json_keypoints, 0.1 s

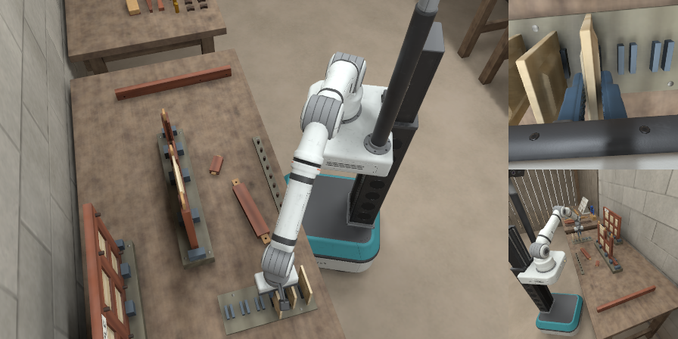R 194 671 81, 0 0 -100, 91 43 0, 15. Base. Camera 177 1111 1334, 9 -56 -82, -99 -16 0
{"arm": {"points": [193.9, 671.0, 201.0, 177.8, 663.9, 81.0, 209.7, 678.9, 81.0]}, "base": [0.0, 0.0, 0.000]}

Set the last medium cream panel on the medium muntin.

{"arm": {"points": [193.9, 671.1, 206.7, 181.1, 665.6, 86.7, 206.4, 677.4, 86.8]}}
